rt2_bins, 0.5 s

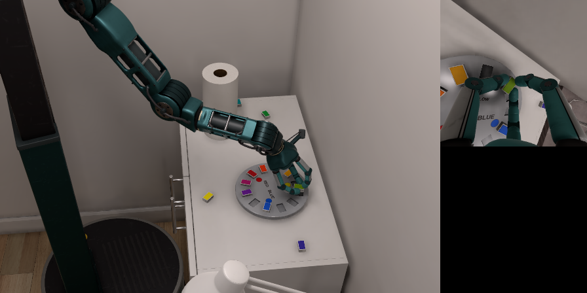R 546 -347 54, 41 -40 -82, -31 -91 29, 16, tips 0 -18 151, 10 6 149, -16 10 152. Base. Camera -79 -1288 1255, 27 67 -69, 93 -37 0

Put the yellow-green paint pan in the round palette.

0 128 129 117 128 128 128 253 128 128 128 128 128 128 128 127 128 128 128 128
